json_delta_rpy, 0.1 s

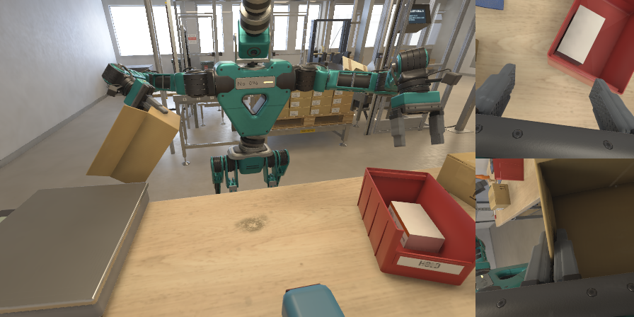R 201 -348 224, 44 71 -56, 1 -62 -78, 8. L 527 332 194, 49 -4 -87, -9 -100 -1, 92. Camera 990 -219 443, -87 14 -47, 17 99 -2

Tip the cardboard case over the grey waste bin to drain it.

{"right": {"position": {"x": 2.8, "y": -4.6, "z": -15.1}, "rotation": {"roll": 3.3, "pitch": 0.1, "yaw": -0.8}, "grip": 0.00}}
